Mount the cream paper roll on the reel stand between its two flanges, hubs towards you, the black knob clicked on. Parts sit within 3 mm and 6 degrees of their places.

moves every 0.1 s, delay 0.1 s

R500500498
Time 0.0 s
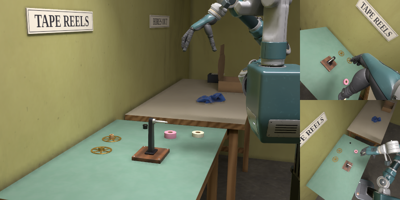C512 R550527625499600500400499506096t515488623i521606624m504606625r487607622l472604602e634529648

hold
Ri501500500r500489501l500498501
R499499499i502500500m501500500r500458494l502476507
Rm502500500r502436467l506446496
Rm502500500r503448447l507438468
Ri501500500r502476454l504461454
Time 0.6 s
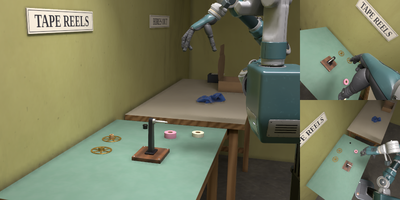C512 R550527625499600500400499506096t515488623i523605624m505606625r488565615l474579609e634529648

Rr501496475l502487462
Rl500501484
Rr500500498l501500495
R500498499r500500498
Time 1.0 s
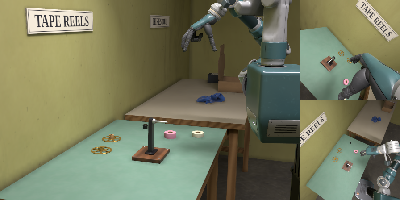C512 R550527625499600500400499506096t515488623i524605624m506606625r490540568l478539562e634529648

R500493499l500500498e500496500
R500487498e500489500
R499480498l500500499e500482501
R499475498e499478501
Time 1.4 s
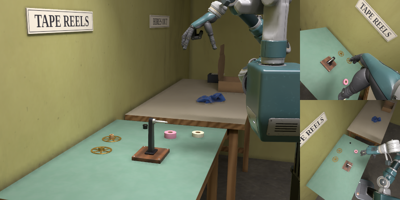C512 R550524625499600500400499506096t515488623i524605624m506606625r490540566l478539560e634527647

R499472499e499476500
R500476499e500479500
R500478498e500481501
R500479498e500481501
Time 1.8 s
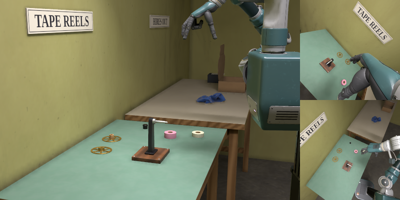C512 R550515625499600500400499506096t515488623i524605624m506606625r490540566l478539560e634517647

R499478498e500480501
R499476498e500479500
R500479498e500482501
R500479499e500481501
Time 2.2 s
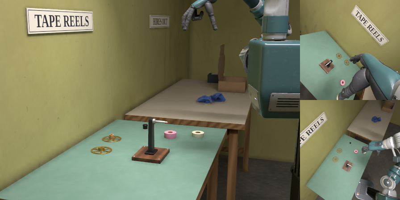C512 R550505625499600500400499506096t515488623i524605624m506606625r490540566l478539560e634508647

R500478499e500480501
R499476499e500479500
R499479498e500481500
R499481498e500483501
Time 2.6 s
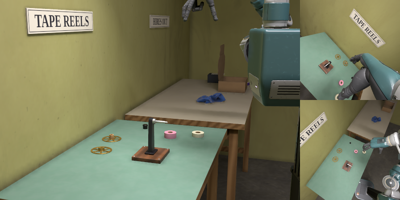C512 R550496625499600500400499506096t515488623i524605624m506606625r490540566l478539560e634499647

R500481498e500483501
R500482498e501484501
R500487498e502487501
R499493499
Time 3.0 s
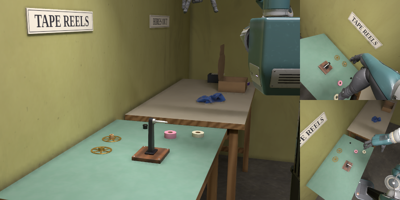C512 R550488625499600500400499506096t515488623i524605624m506606625r490540566l478539560e634491647

R499498499
hold
hold
hold
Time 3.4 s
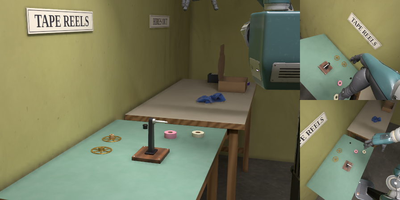C512 R550487625499600500400499506096t515488623i524605624m506606625r490540566l478539560e634489648

B499498501
B495493505
R500499499 B488485511
B481476517
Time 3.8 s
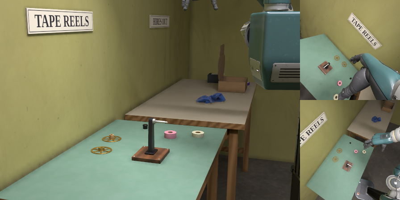C512 R550487626500600500400500506096t515488623i524605624m506606625r490540566l478539560e634489649

B475467522
B470461527
B467456530
B466454532
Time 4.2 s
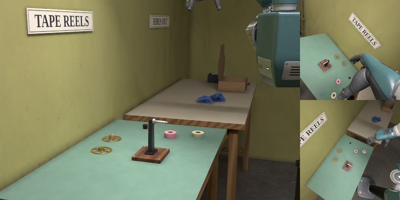C512 R556487636499600500400499499096t515488623i524605624m506606625r490540566l478539560e638490661

B466453532
B467455532
B469459529
B473464525
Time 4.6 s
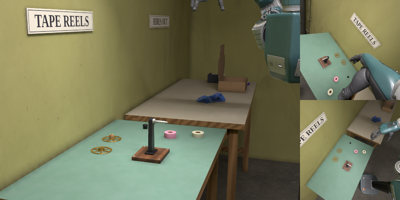C512 R562487649499600500401499490096t515488623i524605624m506606625r490540566l478539560e641489682

B477471521
B483478516
B490487510
hold
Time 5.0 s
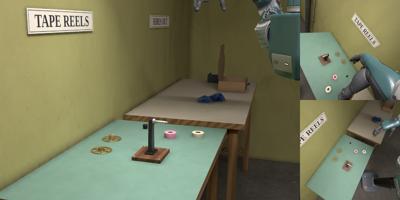C512 R565487657499600500401499484096t515488623i524605624m506606625r490540566l478539560e642489696

hold
hold
hold
hold
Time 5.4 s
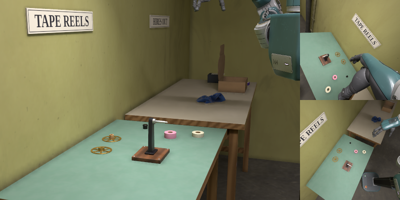C512 R565487656499600500401499484096t515488623i524605624m506606625r490540566l478539560e642489697

hold
hold
hold
hold
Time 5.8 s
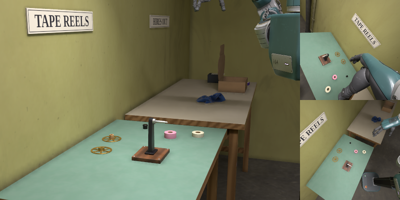C512 R565487657499600500401499484096t515488623i524605624m506606625r490540566l478539560e642489697

R495502498t500504501i500493501m500496500
R490506500500501500500t500509501i500488501m500491500
R480512502500502500500t500511501i500486501m500488500
R471518502500502500500t500513500i500488500m500488500
